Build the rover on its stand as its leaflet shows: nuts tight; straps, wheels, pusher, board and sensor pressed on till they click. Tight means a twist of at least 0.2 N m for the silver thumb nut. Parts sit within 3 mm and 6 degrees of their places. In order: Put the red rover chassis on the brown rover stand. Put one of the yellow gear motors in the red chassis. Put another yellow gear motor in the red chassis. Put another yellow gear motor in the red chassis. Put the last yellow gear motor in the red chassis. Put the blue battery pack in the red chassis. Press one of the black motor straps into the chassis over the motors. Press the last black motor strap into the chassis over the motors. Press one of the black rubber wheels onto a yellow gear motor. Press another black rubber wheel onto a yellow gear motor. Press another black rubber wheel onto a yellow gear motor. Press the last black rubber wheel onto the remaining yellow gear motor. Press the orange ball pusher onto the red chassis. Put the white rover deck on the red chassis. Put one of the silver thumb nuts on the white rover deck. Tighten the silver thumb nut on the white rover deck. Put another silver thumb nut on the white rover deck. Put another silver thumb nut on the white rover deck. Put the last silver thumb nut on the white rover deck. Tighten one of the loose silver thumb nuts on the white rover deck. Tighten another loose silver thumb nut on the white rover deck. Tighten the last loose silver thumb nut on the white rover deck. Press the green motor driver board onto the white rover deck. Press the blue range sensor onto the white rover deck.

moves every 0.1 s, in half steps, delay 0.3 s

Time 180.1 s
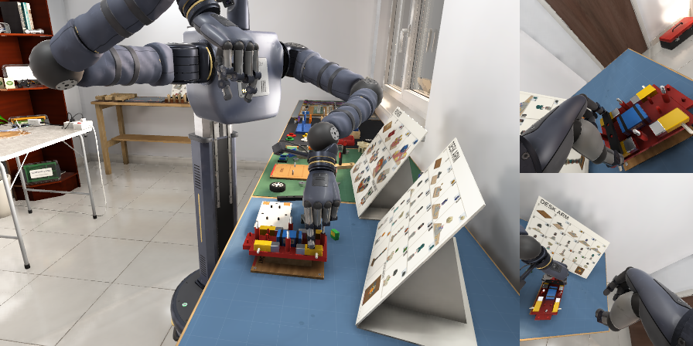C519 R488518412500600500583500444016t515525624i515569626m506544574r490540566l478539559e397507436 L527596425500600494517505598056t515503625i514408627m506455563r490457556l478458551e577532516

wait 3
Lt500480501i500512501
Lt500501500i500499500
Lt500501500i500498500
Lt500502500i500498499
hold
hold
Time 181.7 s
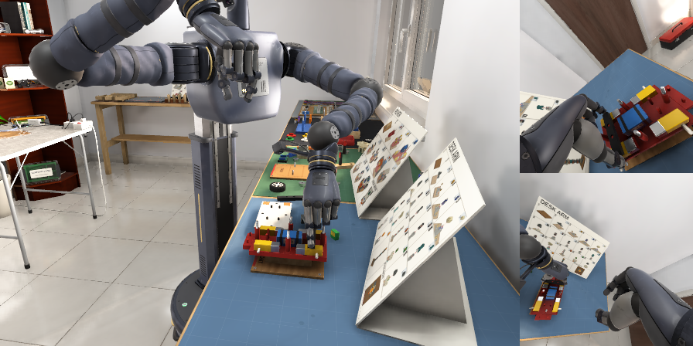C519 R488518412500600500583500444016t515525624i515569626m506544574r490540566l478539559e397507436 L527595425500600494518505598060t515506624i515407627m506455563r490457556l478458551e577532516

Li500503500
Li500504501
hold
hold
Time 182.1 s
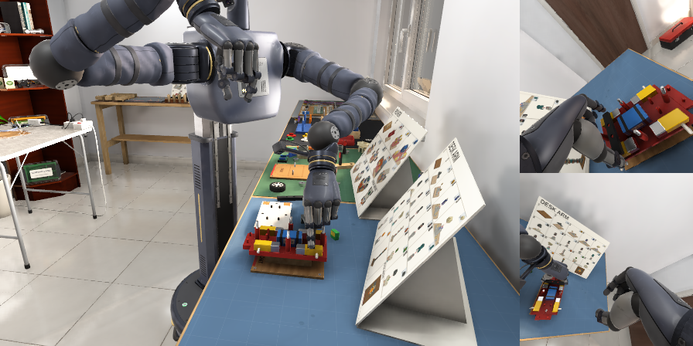C519 R488518412500600500583500444016t515525624i515569626m506544574r490540566l478539559e397507436 L527595425500600495517505598061t515506624i515404626m506455563r490457556l478458551e577532516

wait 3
Li500501500
hold
hold
Li500501500
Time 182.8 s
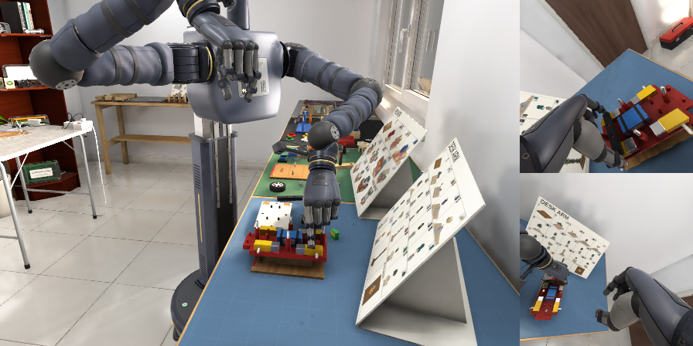C519 R488518412500600500583500444016t515525624i515569626m506544574r490540566l478539559e397507436 L527595425500600494517505598060t515506624i515406627m506455563r490457556l478458551e577532516

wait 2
Li500501499
Li500503499
Li500505500
Li500507501
Li501510502
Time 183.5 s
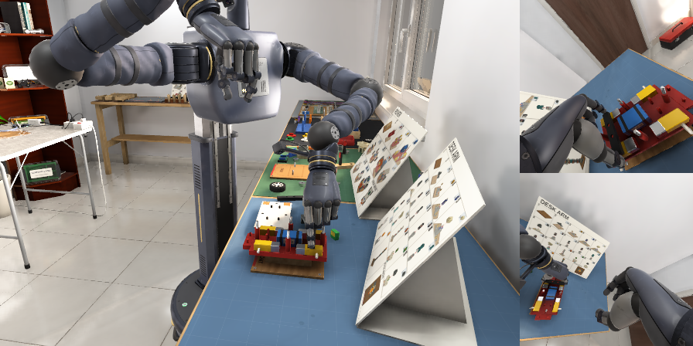C519 R488518412500600500583500444016t515525624i515569626m506544574r490540566l478539559e397507436 L527595425500600495517505598060t515506624i515407627m506455563r490457556l478458551e577532516

Li501513501
Li501513501
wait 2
Lt500498501
hold
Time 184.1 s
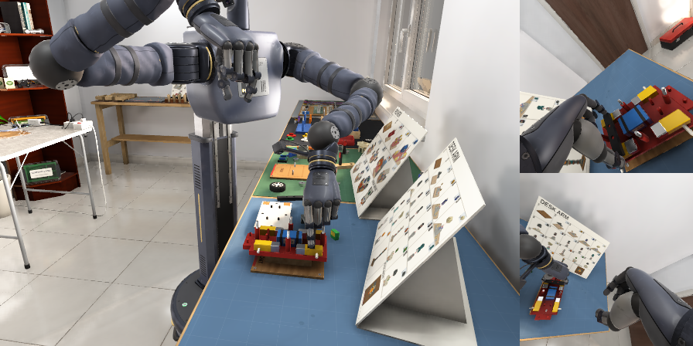C519 R488518412500600500583500444016t515525624i515569626m506544574r490540566l478539559e397507436 L527595424500600494517506598059t515507624i515411627m506455563r490457556l478458551e577532516

hold
Lt500497501
hold
Lt500497501
hold
Lt500496501
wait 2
Lt500496500
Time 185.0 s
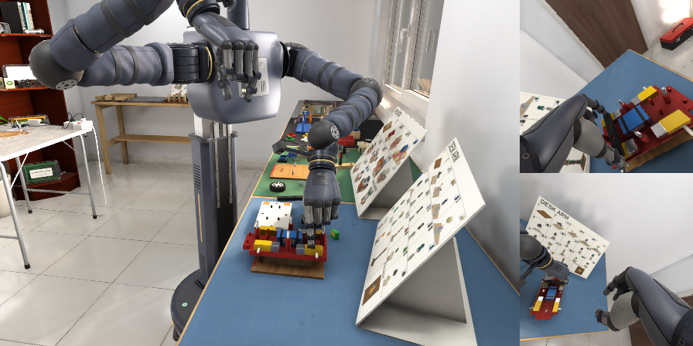C519 R488518412500600500583500444016t515525624i515569626m506544574r490540566l478539559e397507436 L527595424500600494517506598059t515507625i515411627m506455563r490457556l478458551e577532516

hold
hold
hold
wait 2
Lt499495501
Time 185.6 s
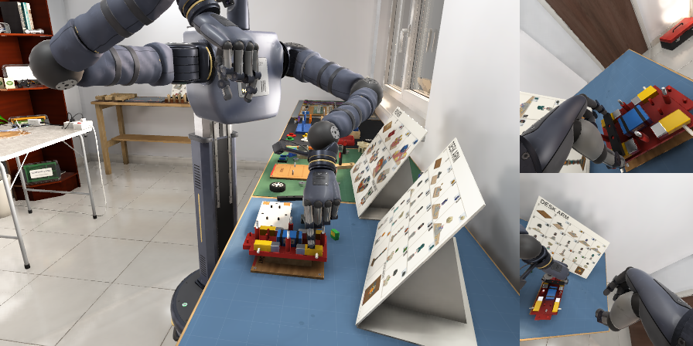C519 R488518412500600500583500444016t515525624i515569626m506544574r490540566l478539559e397507436 L527595424500600494517506598059t515507624i515411627m506455563r490457556l478458551e577532516

L500492504i500511501
L500478504
L501468503t500496501
L502466501t501503500i500491500m500501503r500501502l500501501e507474497
L500474500t501506499i500481498m500500506r500504504l501503503
Lt501506499i500481497m500500506r500501505l500501504
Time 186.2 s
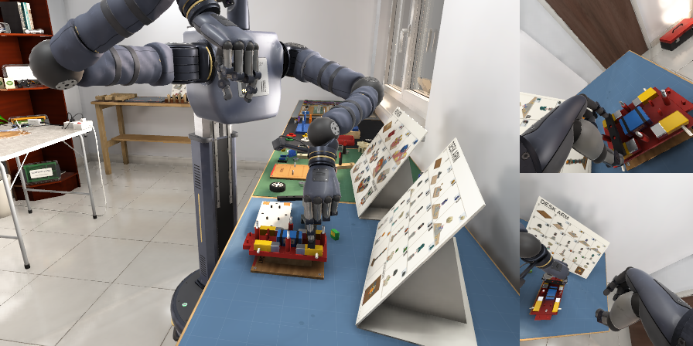C519 R488518412500600500583500444016t515525624i515569626m506544574r490540566l478539559e397507436 L527592425500600494517506598050t514503625i515421628m506455563r490457556l478458551e577531516

L500496500i500487497m500500506r500501503l500501503
Lm500501505r500499505l500501506
Li500497499m500501504
Ll501500504
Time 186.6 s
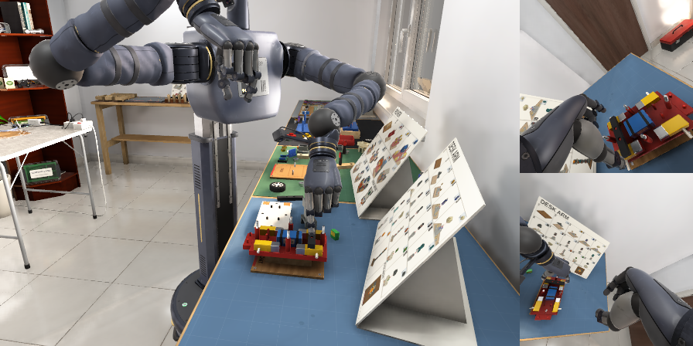C519 R488518412500600500583500444016t515525624i515569626m506544574r490540566l478539559e397507436 L527588425500600494517505598065t515508624i515402626m506456569r490459560l478460554e578527516

Lr500500502
Li500499500m500500501
Lr500501501
Lr500501501
hold
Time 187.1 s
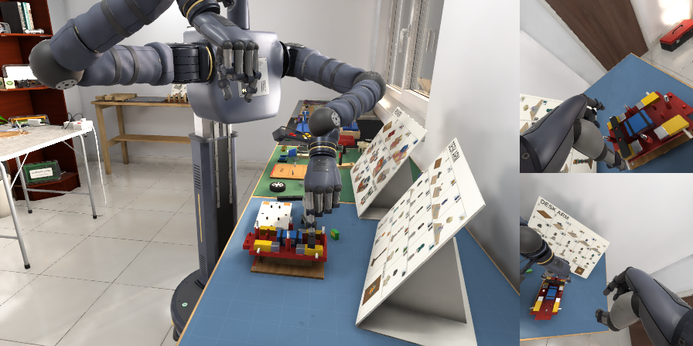C519 R488518412500600500583500444016t515525624i515569626m506544574r490540566l478539559e397507436 L527587425500600495517505598067t515509624i515397625m506457574r490459565l479461560e578527516

hold
L500476512500506500500
L499452528500512500500
L499446551500522500500
L497456573502530501500
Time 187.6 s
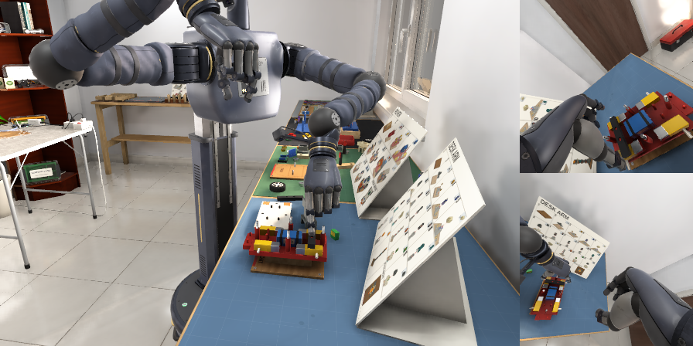C519 R488518412500600500583500444016t515525624i515569626m506544574r490540566l478539559e397507436 L527587425500600495518505598067t515509624i515397625m506457574r490460566l479461560e578527516

L496472582503534499500
L497486585503536499500e547478550
L496496587503538499500
L496500587503538499500
